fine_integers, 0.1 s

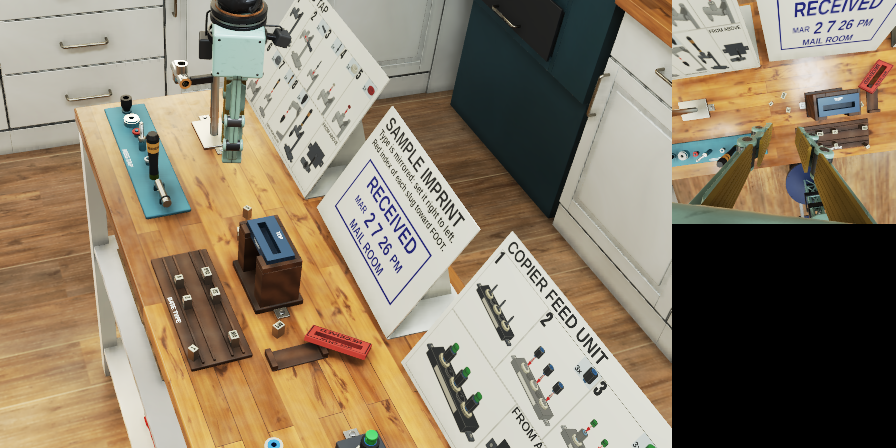R 853 151 220, -2 0 -100, -27 -96 1, 47. Camera 436 -1068 1160, 35 67 -65, 92 -38 10
85275,15084,22008,31054,-4353,-304,4651

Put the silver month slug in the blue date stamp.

87530,14794,17208,30914,-5717,63,2801
